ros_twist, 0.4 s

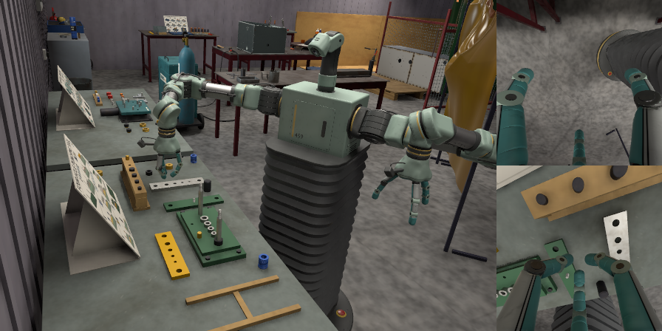R 434 -397 112, 1 -1 -100, -98 -21 -1, 22, tips 0 -19 147, 16 9 147, -16 10 147. L 290 402 229, 0 0 -100, 0 -100 0, 142, tips 0 82 147, 71 -41 147, -71 -41 147. Base. Camera 1349 572 753, -76 -51 -41, -58 81 7

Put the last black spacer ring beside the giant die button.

right_twist: {linear: {x: -0.101, y: -0.219, z: -0.047}, angular: {x: 0.02, y: 0.01, z: 0.12}}
right_gripper: {position: 0.022}
right_thumb: {thumb_x: 0.000, thumb_y: 0.000, thumb_z: 0.000}
right_index: {index_x: 0.000, index_y: 0.000, index_z: 0.000}
right_middle: {middle_x: 0.000, middle_y: 0.000, middle_z: 0.000}
left_twist: {linear: {x: 0.000, y: -0.001, z: 0.000}, angular: {x: 0.00, y: 0.00, z: 0.00}}
left_gripper: {position: 0.142}
left_thumb: {thumb_x: 0.000, thumb_y: 0.000, thumb_z: 0.000}
left_index: {index_x: 0.000, index_y: 0.000, index_z: 0.000}
left_middle: {middle_x: 0.000, middle_y: 0.000, middle_z: 0.000}
cmd_vel: {linear: {x: 0.000, y: 0.000}, angular: {z: 0.000}}
